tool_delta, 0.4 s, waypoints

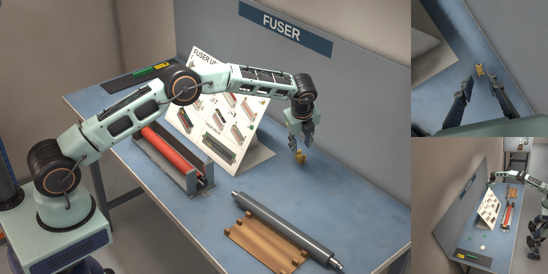R 291 921 1153, 14 94 32, 93 -23 29, 37. Base. Camera 1013, -1 61 79, 100 2 0

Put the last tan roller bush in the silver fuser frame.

R501500565500501497500 B500500500
